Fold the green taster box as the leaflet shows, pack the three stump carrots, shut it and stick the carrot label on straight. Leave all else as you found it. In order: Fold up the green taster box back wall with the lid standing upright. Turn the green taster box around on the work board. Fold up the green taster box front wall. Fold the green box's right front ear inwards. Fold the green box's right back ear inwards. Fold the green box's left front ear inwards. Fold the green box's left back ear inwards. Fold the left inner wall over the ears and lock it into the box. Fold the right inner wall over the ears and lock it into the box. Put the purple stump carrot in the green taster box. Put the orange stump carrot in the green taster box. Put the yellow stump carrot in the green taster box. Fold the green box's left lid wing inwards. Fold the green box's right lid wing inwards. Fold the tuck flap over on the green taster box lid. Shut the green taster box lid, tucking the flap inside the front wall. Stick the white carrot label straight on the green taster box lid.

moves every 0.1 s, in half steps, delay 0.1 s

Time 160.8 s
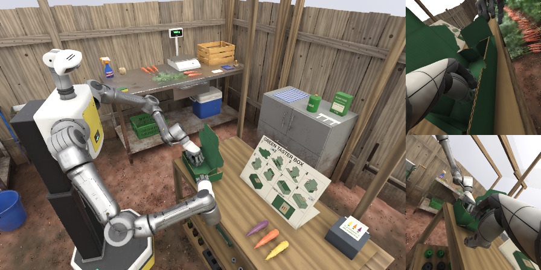C535 R497716445492578561489438578058t513514634i525587635m507589635r489592631e424691375 L488733507511599493418513555003t518454632i525435636m506435635r489434632e409676595

R495460570m497503501e524492522 Lt495528505
R490468575r500498500e516498519 Lt495530505
R486478578500500502500m498502500 L493526505t494532505
R484488578r500499500 Lt494533505
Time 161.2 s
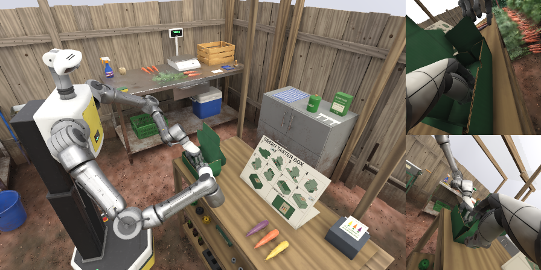C535 R496708458488579560484439577058t513514634i525587635m506588636r488589631e430690379 L487733506511599493418513555004t518455632i525435636m506435635r489434632e409676595

R488504578 Lt494534505
R489522573 Lt494534504
R491542561m498503500 Lt494533504
R496554545r500504501 Lt494534503
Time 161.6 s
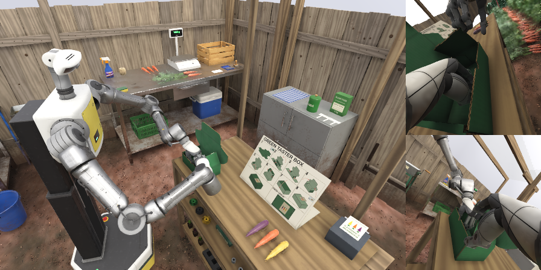C535 R493709473487579560483439577057t513514634i525587635m507586635r489585630e430693386 L487732506511599493418513555008t517459633i525435636m506435635r489434632e409676595

R499542529r500505501 Lt494534503
R503520514m496505500r501503502
Lt495529502
Rr501500503 Lt495528501
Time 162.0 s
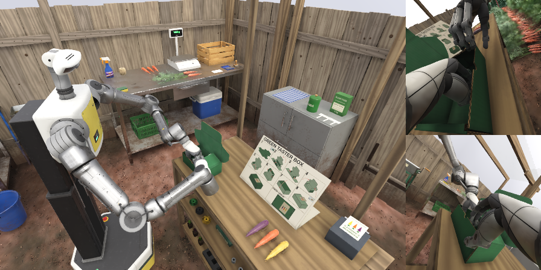C535 R492716479488579561483438577057t513514634i525587635m508586636r488590630e429696390 L487731506511599493418513555015t516466635i525435636m506435635r489434632e410675595

Rm495505499 L492532510i500498500m500498500r500499500
L494510511t495531499i500495500m500495500r500495500
Rm495506498r501499503 L496478513t495534499i500491500m500492500r500492500e503480514
L499444514t495531498i500490500m500490500r500490500
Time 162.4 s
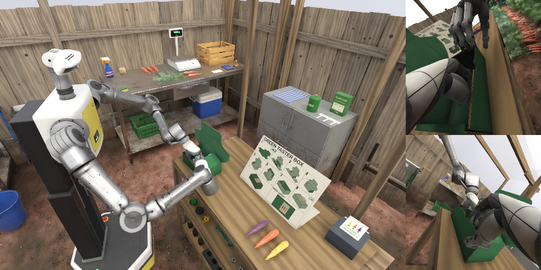C535 R492716479488578561483438577057t513514634i525587635m508587636r488590630e429696390 L487731506510599493417512555022t515471635i525433636m506433635r489432632e410675596

Rm495504498r502496503 L498414511498498498500t500501499i500491500m500491500r500491500
Rm496503497r502493503 L491412506496492499500t503484500
Rr503492503 L488426502492484501500t503480500
Rr504491503 L492456500488474502500t502485500
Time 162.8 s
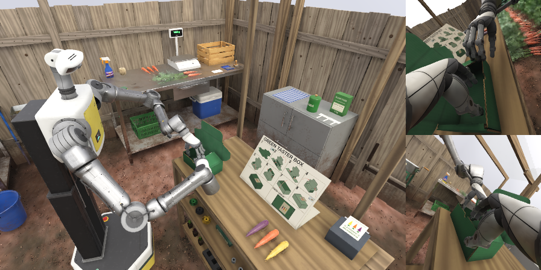C535 R493716480488579561484438577058t513514634i525587635m506589637r487594631e429697390 L487717509511599492416513553054t512492635i525422636m506422635r489421632e411667600

Rm497502497r504490503 L493482497484470503500
Rm497501496r504488502 L493498495484468503500e488538488
Rr504487502 L491498496484468503500
Rr504486502 L491496494484468503500
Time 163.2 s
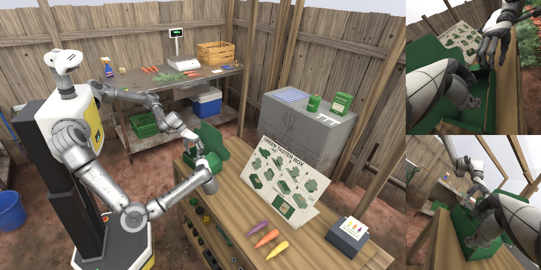C535 R493716479489579561484438577058t513514634i525587635m506589636r487594631e429697390 L486711508511598484407516533040t514477635i525421636m506421635r489420632e409671600

Rm500499501 L491498494484468503500
Rm503498502r501497500 L491496496484468503500
Rm503497502r500498499 L491496494486468503500
Rr500499499 L493496493486468503500
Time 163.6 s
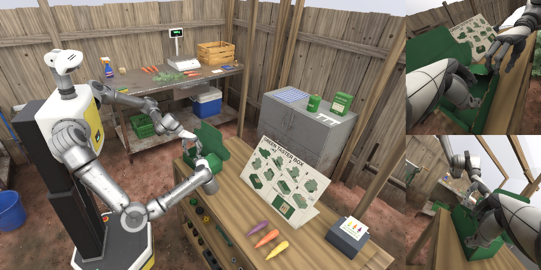C535 R493716479488579560485438577058t513514634i525587635m504590634r491583633e429697390 L484711507513596475402516508040t514477635i525421636m506421635r489420632e405680596

Rr500500499 L491498494484468503500
Rr499502499 L491496496484466503500e493532471
Rr499503499 L491498496486468503500
Rr499503499 L491496494484468503500
